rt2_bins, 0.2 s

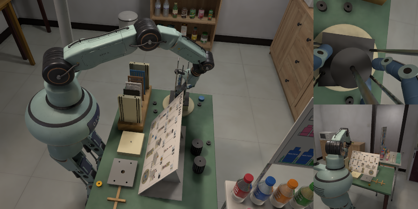R 495 317 134, -40 21 -89, 36 93 6, 55, tips 0 -63 147, 16 10 147, -21 12 147. Base. Camera 475 -725 1041, -8 69 -72, 99 14 3

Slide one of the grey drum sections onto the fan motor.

0 128 128 128 128 128 128 156 128 129 129 129 129 128 127 129 128 128 128 128
